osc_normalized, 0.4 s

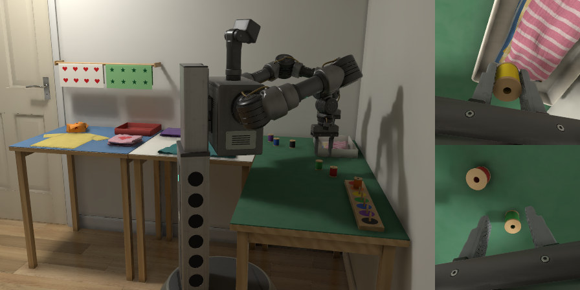R 463 8 856, 0 0 -100, -99 14 0, 50. L 621 310 873, 0 0 -100, 98 -18 0, 31. Base. Camera -301 -1629 1332, 17 95 -25, 99 -17 1

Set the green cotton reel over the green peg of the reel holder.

[0.027, 0.217, -0.135, -0.006, 0.006, 0.041, 0.09, 0.000, 0.000, 0.000, 0.000, 0.000, 0.000, 0.59, 0.000, 0.000, 0.000]
